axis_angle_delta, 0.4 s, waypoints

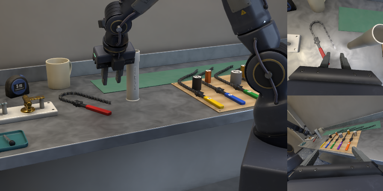R 423 -31 1022, 12 96 -26, 92 -21 -33, 110. L 147 653 945, 37 27 -89, 67 -74 5, 32. Camera -917 165 1323, 88 32 -34, 34 -94 1

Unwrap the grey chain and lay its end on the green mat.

right position: 0.0 0.0 -0.1; rotation: 0.65 -0.76 0.07 0.1
left position: 3.1 2.4 -7.7; rotation: -0.65 0.59 -0.48 0.2
